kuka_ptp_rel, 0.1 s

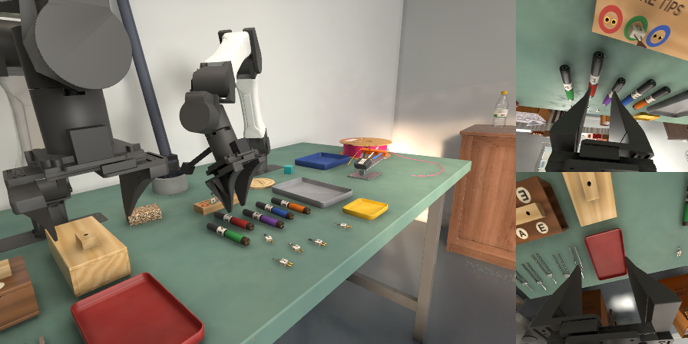R joints -1 26 71 83 87 1, 400 -296 127, -1 5 -100, 4 100 5, 75. L joints 56 25 92 51 114 58, 313 -14 38, 44 8 -90, -8 100 5, 36. Camera 764 -372 260, -70 66 -26, 70 72 -4

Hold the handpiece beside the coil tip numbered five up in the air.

L: PTP_REL {A1 0.17, A2 0.23, A3 0.47, A4 -1.18, A5 0.13, A6 0.05}
